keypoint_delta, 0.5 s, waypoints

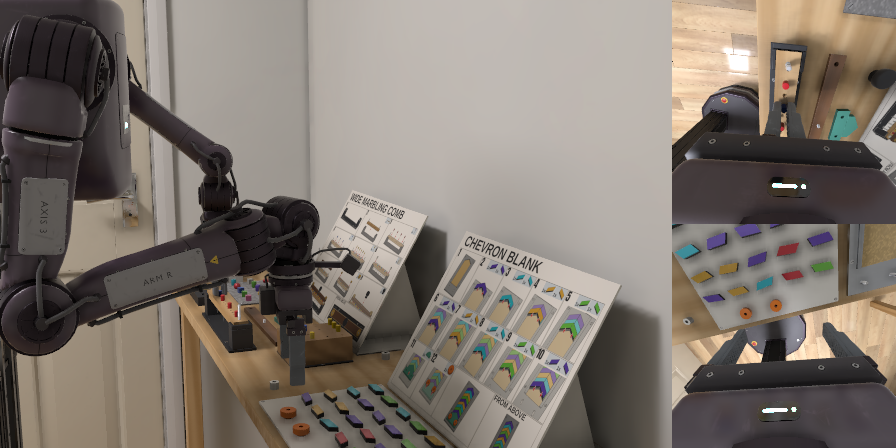R -68 407 1185, 0 100 0, 17 0 -99, 110. L -259 454 1815, 0 100 0, 94 0 33, 8. Base. Camera 531, 0 17 99, 100 1 0

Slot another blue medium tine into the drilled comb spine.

R499500500501500500501500500 L500501499511501504488501496 B500500500
